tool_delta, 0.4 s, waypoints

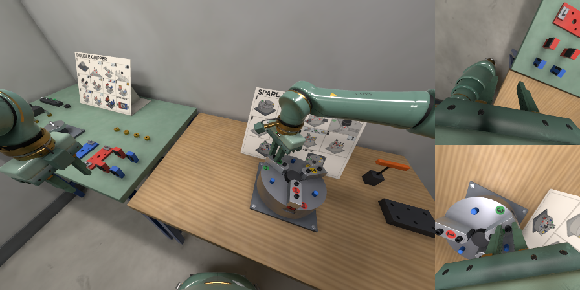R 202 392 325, 1 100 -1, -33 1 94, 20. L -373 343 200, 0 100 -1, 18 1 98, 42. Base. Camera 539, 0 72 69, 100 0 0

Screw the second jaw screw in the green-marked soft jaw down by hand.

R500500499500500439480 L500500500 B500500500
